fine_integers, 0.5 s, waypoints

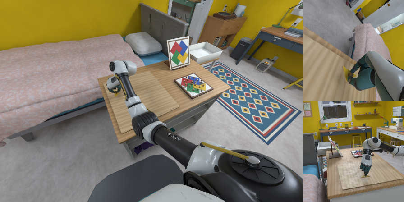R 650 -16 63, 26 -4 -96, 12 99 0, 1, tips 15 36 124, 16 60 125, 7 43 71, -10 40 64, -22 40 58. Base. Camera 125 -33 579, 55 -27 -79, -39 -92 5
64971,-1628,6339,1730,28703,-288,103,1514,3550,12406,1561,5977,12513,653,4331,7144,-965,4049,6364,-2161,3972,5753,0,0,0

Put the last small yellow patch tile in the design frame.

54556,-19477,7868,1716,28608,-207,0,1553,3736,12354,1549,5813,12460,646,4307,7124,-969,4051,6402,-2140,3976,5793,-4,0,-1
